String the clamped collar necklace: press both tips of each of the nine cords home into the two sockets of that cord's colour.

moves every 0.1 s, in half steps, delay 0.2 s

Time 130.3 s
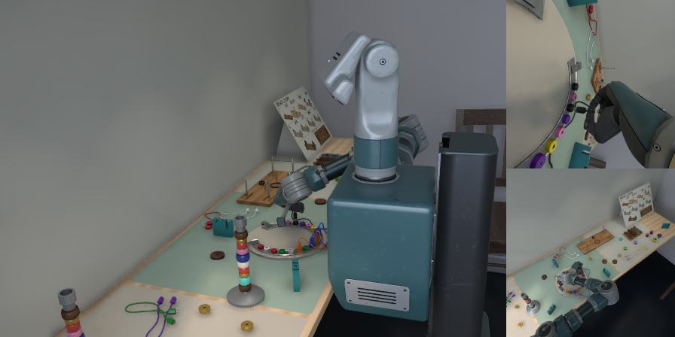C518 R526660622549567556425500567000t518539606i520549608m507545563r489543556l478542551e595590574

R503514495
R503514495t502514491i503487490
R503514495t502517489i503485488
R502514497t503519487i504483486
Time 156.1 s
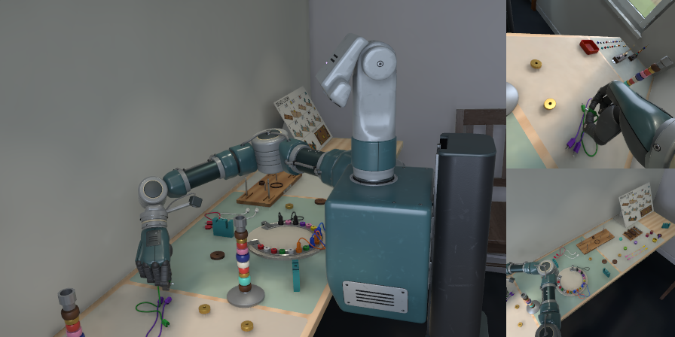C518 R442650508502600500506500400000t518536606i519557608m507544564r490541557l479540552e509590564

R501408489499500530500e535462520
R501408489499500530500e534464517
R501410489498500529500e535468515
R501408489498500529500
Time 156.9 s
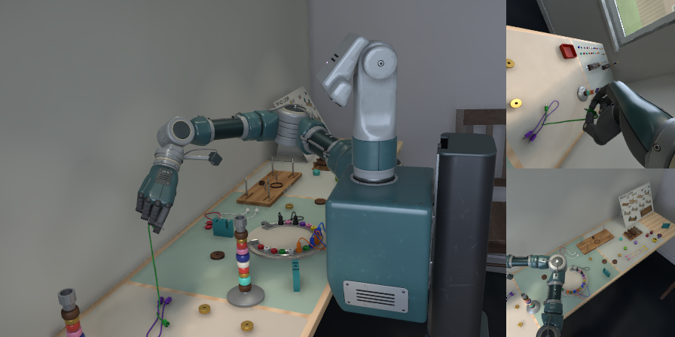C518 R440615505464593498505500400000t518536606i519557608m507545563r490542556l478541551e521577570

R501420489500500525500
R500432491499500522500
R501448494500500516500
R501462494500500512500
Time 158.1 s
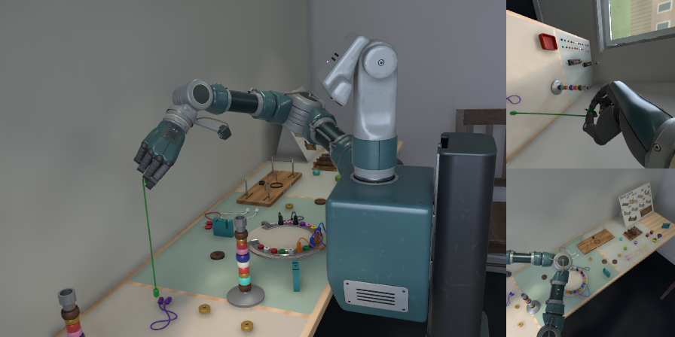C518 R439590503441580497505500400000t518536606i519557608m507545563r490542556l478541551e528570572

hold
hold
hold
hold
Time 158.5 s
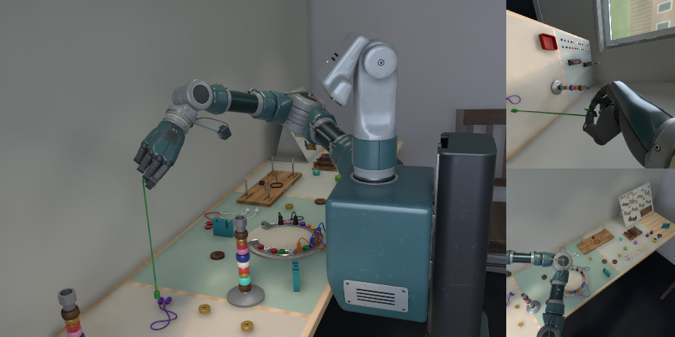C518 R439590503441580497505500400000t518536606i519557608m507545563r490542556l478541551e528570572

hold
hold
hold
hold
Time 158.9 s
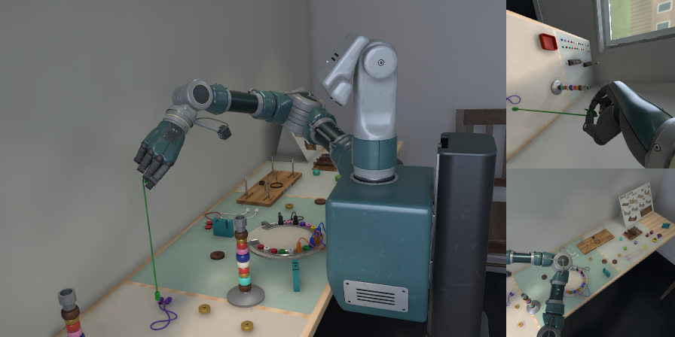C518 R439590503441581497505500400000t518536606i519557608m507545563r490542556l478541551e528570572

hold
hold
hold
hold
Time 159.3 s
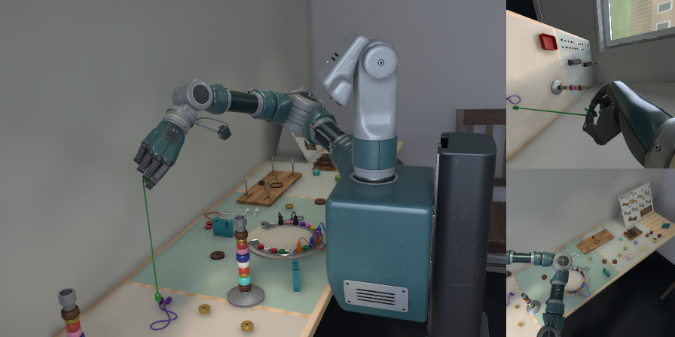C518 R439590503441581497505500400000t518536606i519557608m507545563r490542556l478541551e528570572

hold
hold
hold
hold
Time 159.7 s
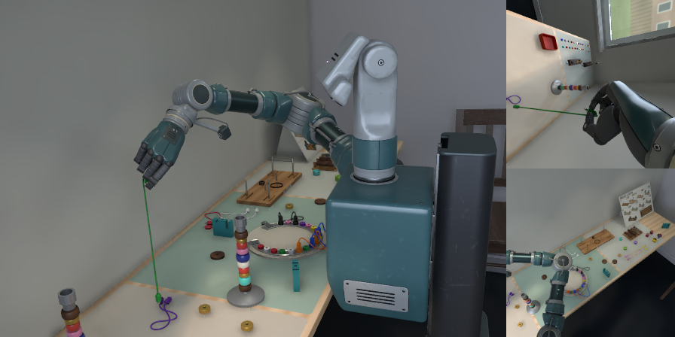C518 R439590503441581497505500400000t518536606i519557608m507545563r490542556l478541551e528570572

hold
hold
hold
hold
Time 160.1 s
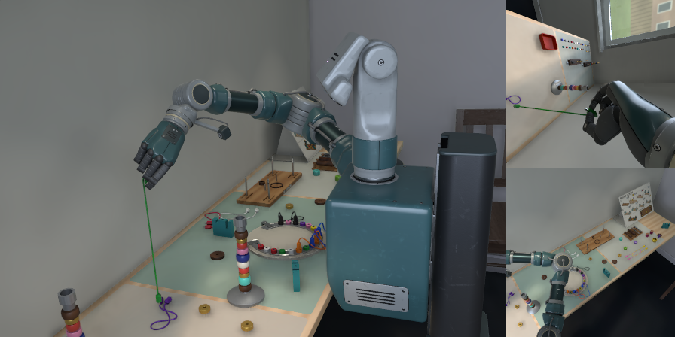C518 R439590503441581497505500400000t518536606i519557608m507545563r490542556l478541551e528570572

hold
hold
Rt503522485i505477481r500501499l500501500
hold
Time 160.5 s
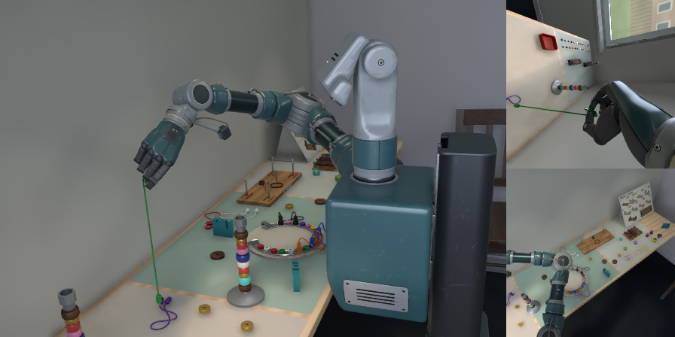C518 R439590503441581497505500400000t518536606i519557608m507545563r490542556l478541551e528570572

hold
hold
R503498502
R509496508501502498500
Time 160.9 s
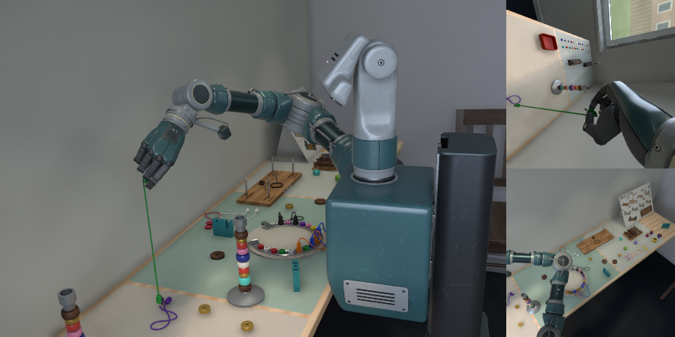C518 R439590503441581497505500400000t518536606i519557608m507545563r490543556l478542551e528570572

R515494518501504498500
R522492526501504498500
R528492536501506498500
R533490546500508496500
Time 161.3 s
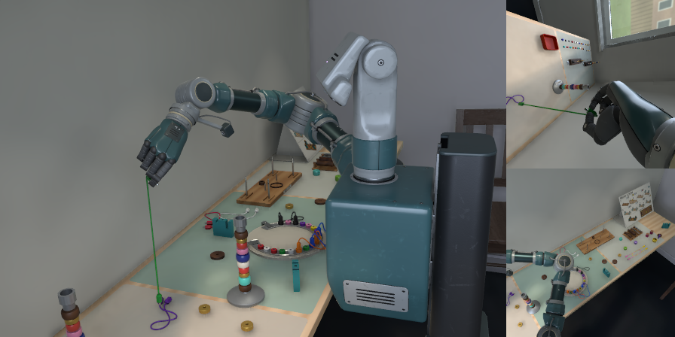C518 R441590506441581498504500400000t518536606i519557608m507545563r490543556l478542551e530570573

R539488557500510496500e555504517
R545486567501512494500
R553482576501512494500
R560482585499514493500
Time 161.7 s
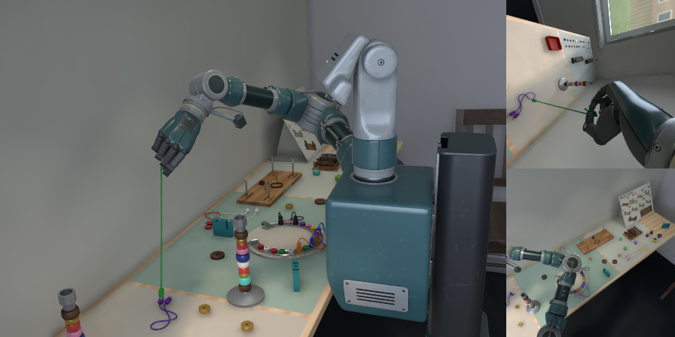C518 R448588517443582501498500400000t518536606i519557608m507545563r490543556l478542551e539571576

R565482592499516493500
R570482595500516491500e576516508
R576484593500516491500e578516505
R578486590499516490500
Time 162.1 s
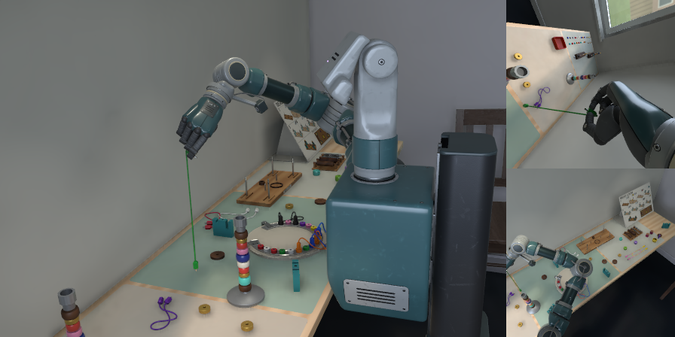C518 R460584536448585507487500401000t518536606i519557608m507545563r490543556l478542551e553575579

R582490586499518490500
R586492583498518492500
R591494579499518493500
R596498575499516493500
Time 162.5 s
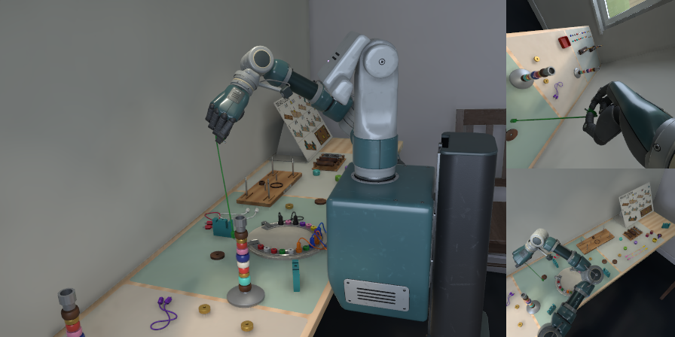C518 R477582555454588511476500403000t518536606i519557608m507545563r490543556l478542551e568579580

R600500570499516490500
R602502567498516492500
R599504561498516492500
R596506554498516492500
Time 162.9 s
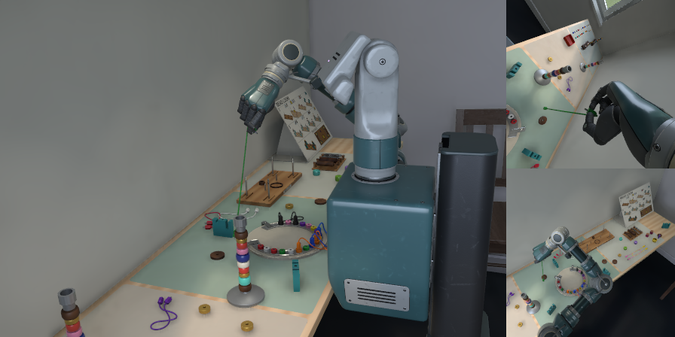C518 R497582572461591515464500407000t518536606i519557608m507545563r490543556l478542551e582585579

R588506547498514492500
R579504543498512495500
R567504536498510495500e522520489
R557502530498510495500e515518490
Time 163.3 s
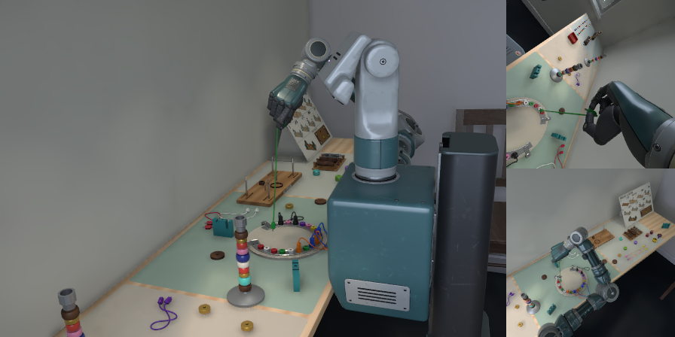C518 R516583584466593517455500411000t518536606i519557608m507545563r490543556l478542551e592591575

R546502524498508495500e510514494
R536500518499506497500
R525502512
R517500507501502498500
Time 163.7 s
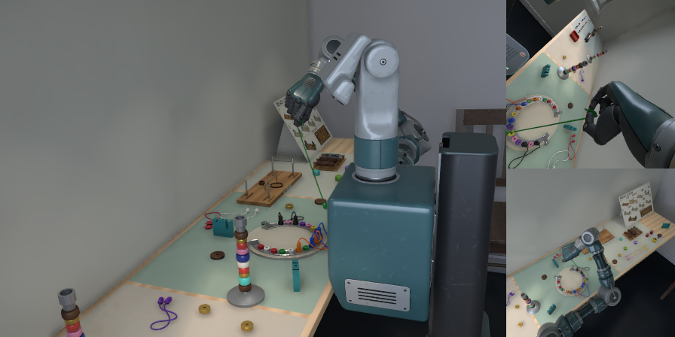C518 R527584591470594518449500414000t518536606i519557608m507545563r490543556l478542551e596595574

hold
hold
R499500497500500500500
hold
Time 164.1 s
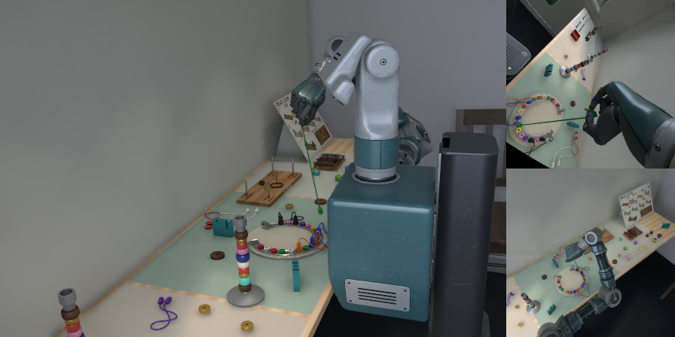C518 R530584593471594518448500415000t518536606i519557608m507545563r490543556l478542551e597596573

hold
hold
hold
hold
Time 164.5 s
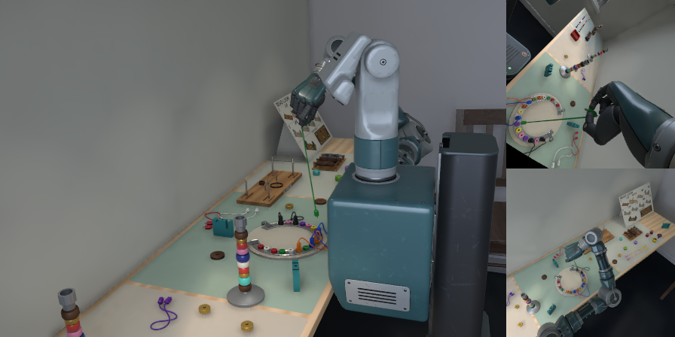C518 R530584593471594518448500415000t518536606i519557608m507545563r490543556l478542551e597596573

R500498496
hold
R499498497
R499498497
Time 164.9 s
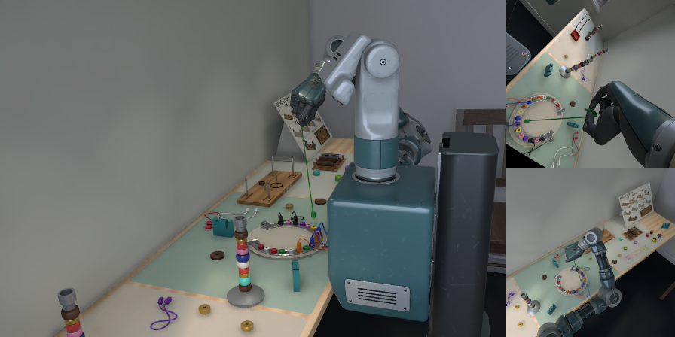C518 R530584592471594518448500415000t518536606i519557608m507545563r490543556l478542551e597596573

hold
hold
hold
R499500497
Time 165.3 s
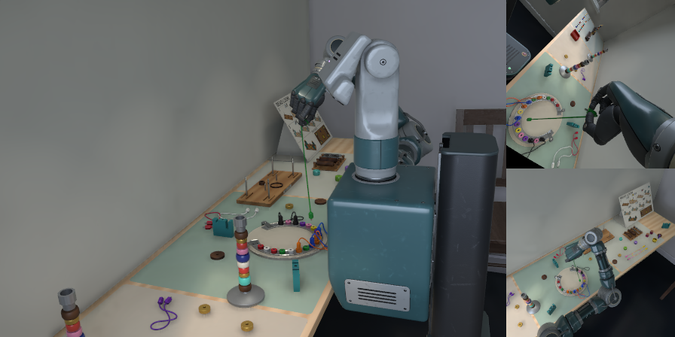C518 R530584592471594518448500415000t518536606i519557608m507545563r490543556l478542551e597595573

R499510497498500499500
R498522499
R497538501498500496500
R494550503497502494500
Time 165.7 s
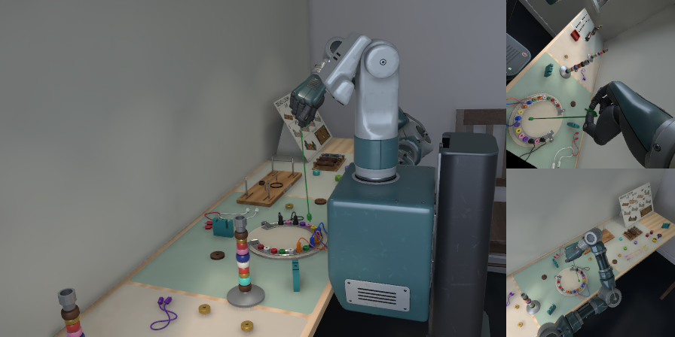C518 R530586592471594517448500415000t518536606i519557608m507545563r490543556l478542551e597596573

R484558507495502493500
R475556511495500493500
R467550518495500493500
R458540525497500494500
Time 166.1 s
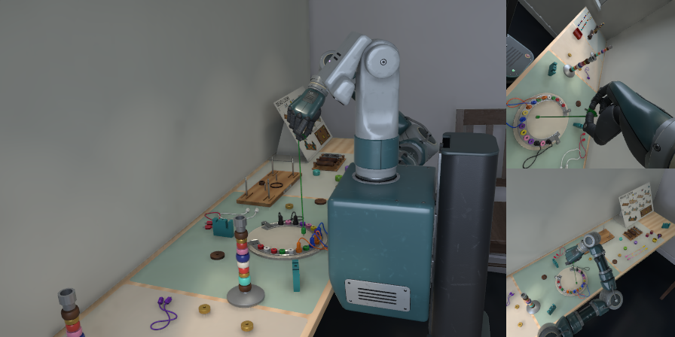C518 R528596594476596515447500415000t518536606i519557608m507545563r490543556l478542551e600597572

R448524530498500496500
R439512535498500496500
R435506537498500496500
R435504537498500496500
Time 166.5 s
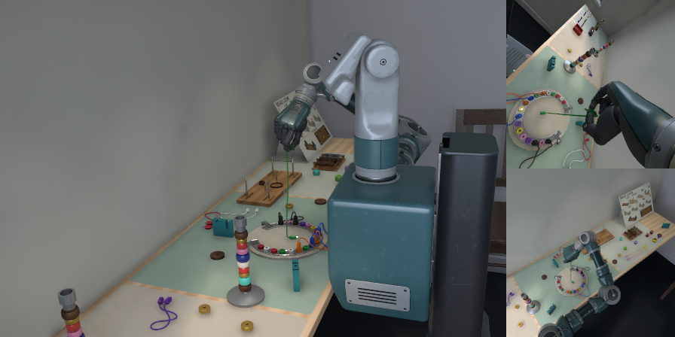C518 R519604600480597512448499415000t518536606i519557608m507545563r490543556l478542551e596594574

R435502537499500497500
R438504536500500496500
R443512532498500495500e434470511
R450524524497500494500t503522486i506477480
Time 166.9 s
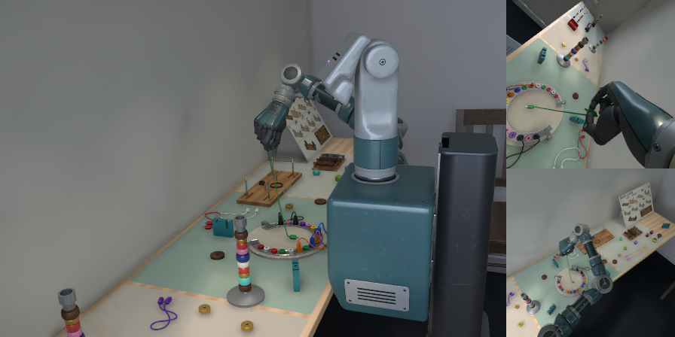C518 R505605608483598510448499415000t518536606i519557608m507545563r490543556l478542551e583588579

R460536519497500494500
R469554510495500493500
R478568502494500490500
R485580494493500487500
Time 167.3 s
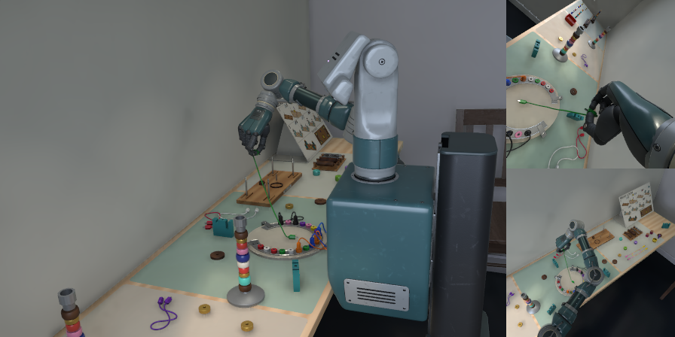C518 R495612613488599507448500415000t518536606i519557608m507545563r490543556l478542551e570583581

R493584487493500487500
R499582481493500489500
R508580474493500489500
R515578469494500490500
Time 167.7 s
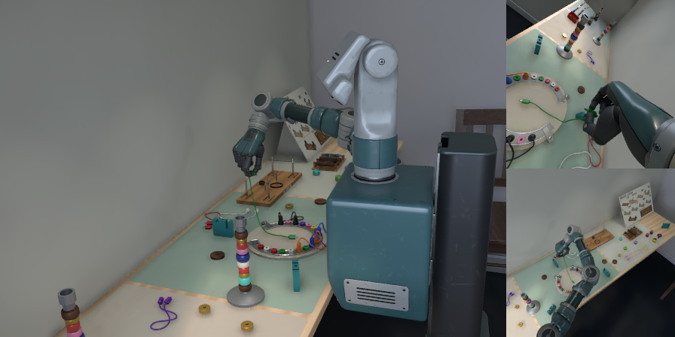C518 R493628612497600502448500415000t518536606i519557608m507545563r490543556l478542551e565586581

R522576462494500490500
R528572458493502492500
R532572456493502492500t502521487i506479481
R533570454495500493500t501517490i504482485
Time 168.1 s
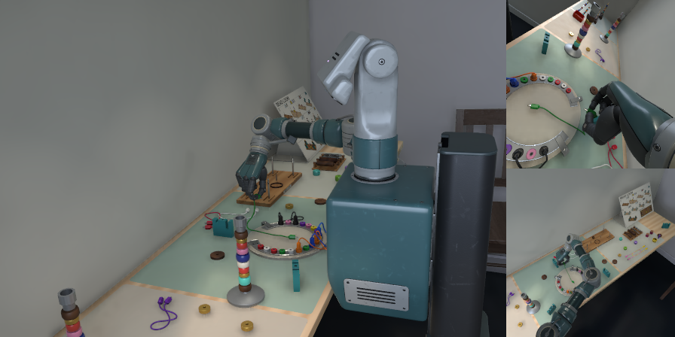C518 R496645605505600497448500415000t519535606i519556608m507545563r490543556l478542551e567590581

R533564454495500493500t500513493i503485488m500501499r500501499l500500499
R535558458495500493500t500509496i503489492
R536552461495500493500
R540546463497500494500t500510495l501500500
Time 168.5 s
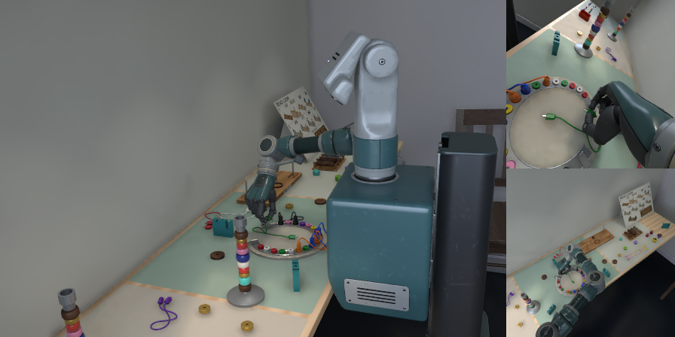C518 R503659597511599493447500415001t519535607i519556607m507545562r490543555l478542550e574593580

R540536465497500494500
R543528469
R538522473498500496500
R533516478
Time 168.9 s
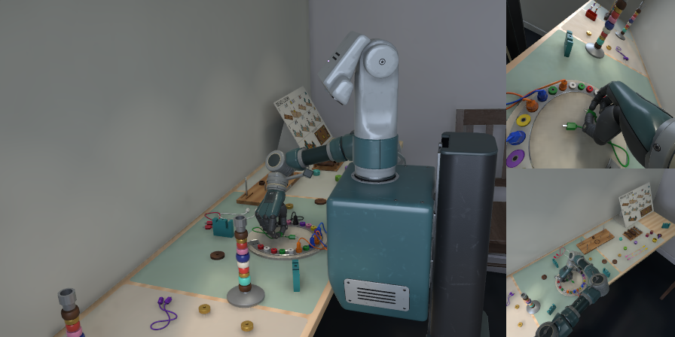C518 R512668589516598491447500415001t518534607i519556607m507546562r490544555l478542550e580594579

R524512482497500498500
R519508488
R511506493t501512494i503488492m500499501r500500501l500500501
R506506497t501515492i503486490
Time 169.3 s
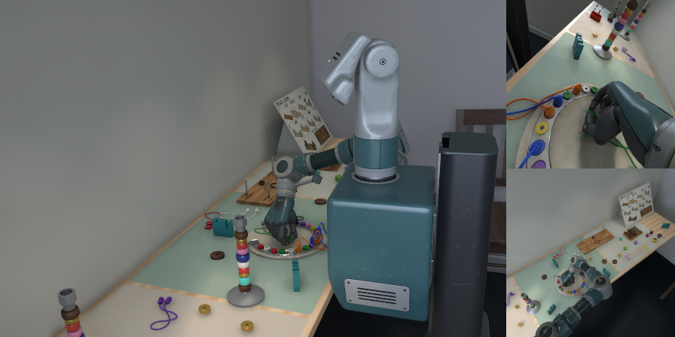C518 R518671585517598489447499415002t518534607i519556607m507546562r490544555l478542550e585594578

R502502497500500500500t501516490i504485489
Rt501518490i504484488
R501500498t501520488i504482487
hold
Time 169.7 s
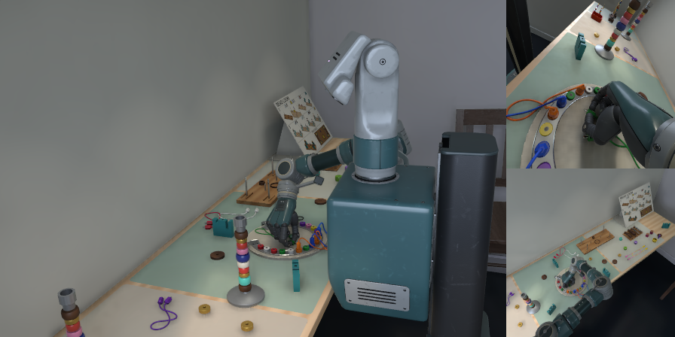C518 R519672585517598489447500415001t519534607i519556607m507545562r490544556l478542551e586594578

Rt501515492i503486491
Rt500505497i501495497
Rt500499500i500501500
Rt500498500
R499498497501500498500i500502500
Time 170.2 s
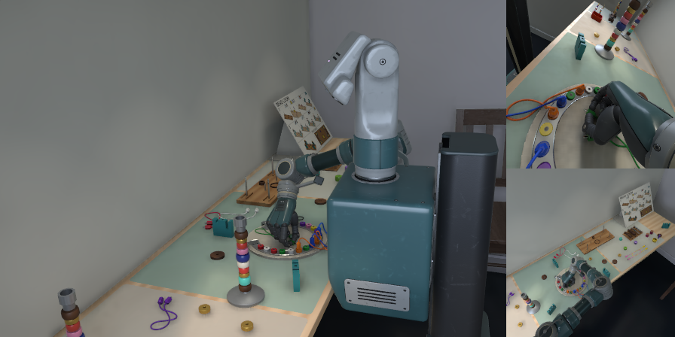C518 R519672585517598489447500415001t519534607i519556607m507545563r490544556l478542551e586594578

R492494502497508494500t500497501i500502500
R483488509493514492500t500494501i499507500m500500502r500499501l500499501
R479490513493518489500t499496500m500499506r500500503l501498504
R481494510493518489500m500498507r500499504l500499503
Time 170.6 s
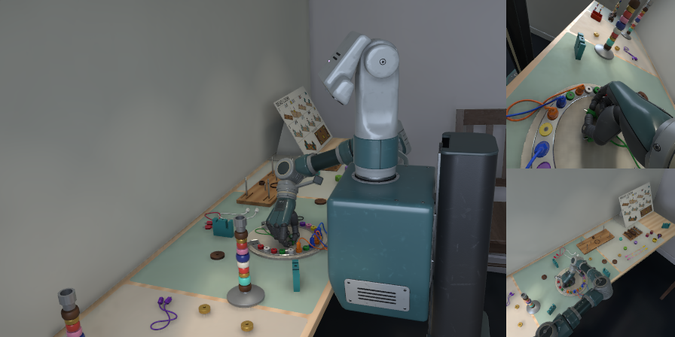C518 R518672585519597488446500416004t519532607i519558607m507545563r490544556l478542551e585594578

R488498505495512493500t499501499i499502501m500499507r500496505l501498505
Rm499500506r500498505l500500503
Rr500499504l500500503
Rr500501503l500500502
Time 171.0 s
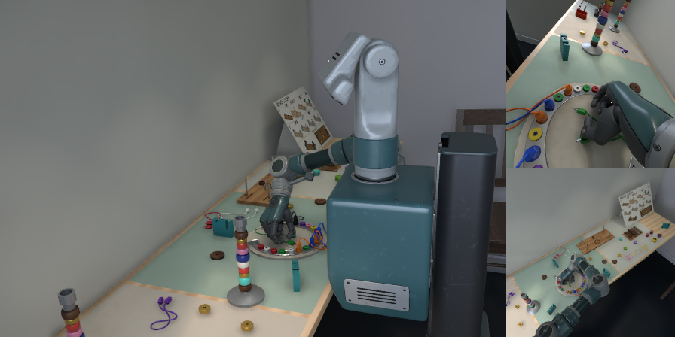C518 R515671588524595481437500423010t518528607i518564607m507543570r490541560l478540555e580595579

Rr500500502
Rr500500502
R502500501500514500500l501500501
R502502504499538502500
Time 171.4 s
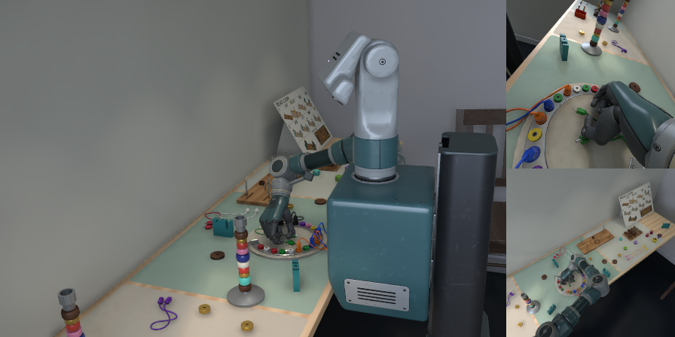C518 R515671588524595481436500423010t518529606i517565608m506543574r490541565l478540558e580595579

R506504506499552502500
R507506504499550502500l500499501
R503506502500534500500
R501508498500516500500
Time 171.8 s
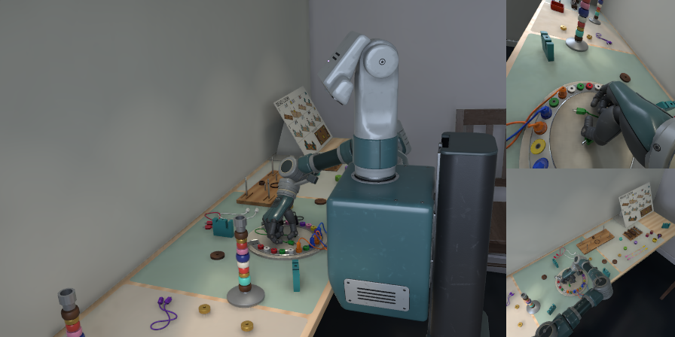C518 R515671589518595475419500442010t518529606i517565608m506543574r490541566l479540559e585594578

R499506497
hold
R499502497
hold
hold
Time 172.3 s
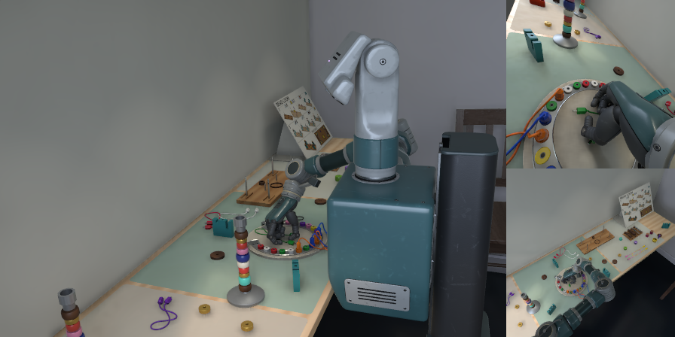C518 R515673589515595473412500452010t518529606i517565608m506543574r490540566l478539560e589593577

Rt500505500i501495500
hold
R501502498i501495500
R501502498i500495500
Ri500495500
Rt499501500i500495500
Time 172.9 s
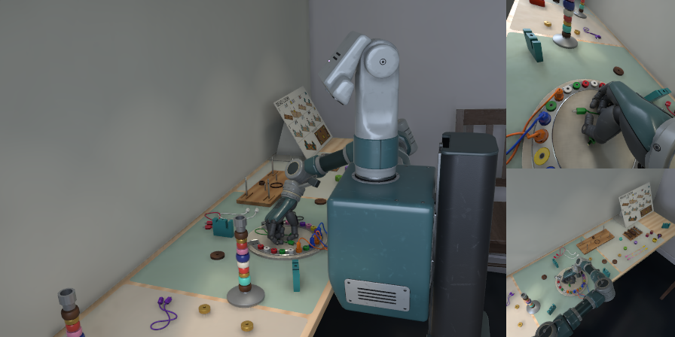C518 R515673589515595473412500452003t518533606i519560608m506543574r490540566l478539560e589593577

Rt499503501i500495501
hold
Rt500503501i501496500
Rt500503500
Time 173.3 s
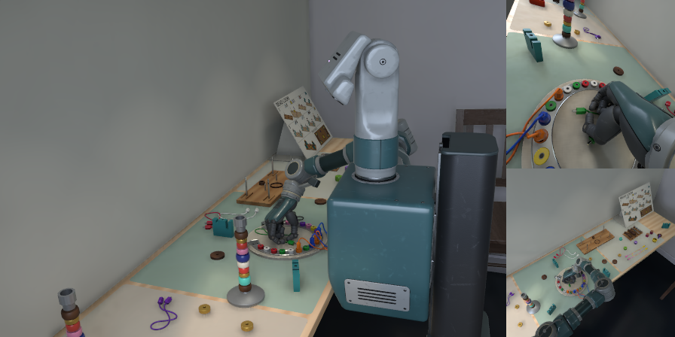C518 R515673589515595473412500452000t518535606i519555608m506543574r490540566l478539560e589593577

hold
Rt499503501i500496499
Rt499503501i500496499
Rt499504501
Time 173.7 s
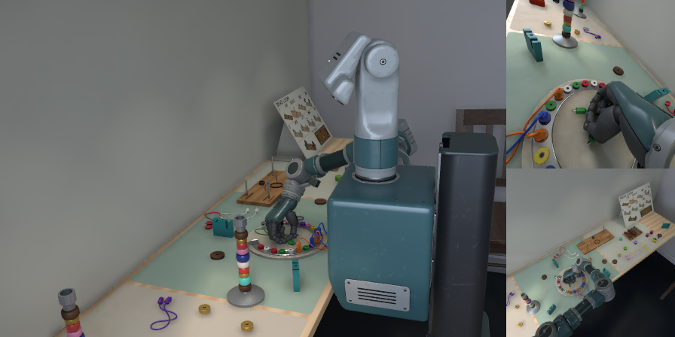C518 R515673589515595473412500452000t518538606i520552608m506543574r490540566l478539560e589593577

R499502497t500505497i501494496r500500499l500500499
R499494497502500501500t502515490i504485489m500500498r500500497l501501498
R500484496503500502500t504523482i506478480m500500497l501500497
R502468497507498504500i506478480m500500497r500500497l501501497
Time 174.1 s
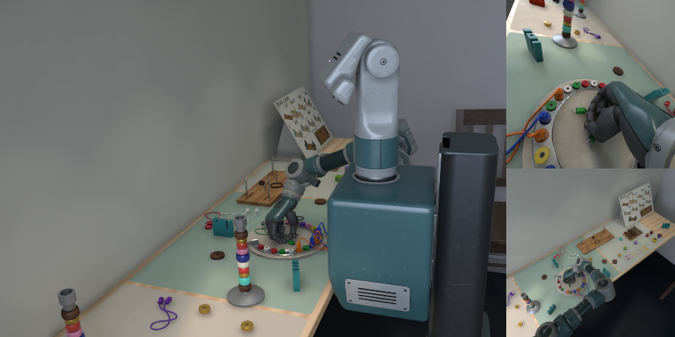C518 R515673589515595473412500452000t518540607i519551609m506543573r490540566l478539559e589593577

R503458495512498507500t503519486i505481484m500500497r500500497
R501450494519496511500t502515490i504484488m500500497r500500497l501500498
R501450489524494514500t501512493i503487491m500500497r500500497l500500498
R501456487531492518500m500500497r500500497l500500498
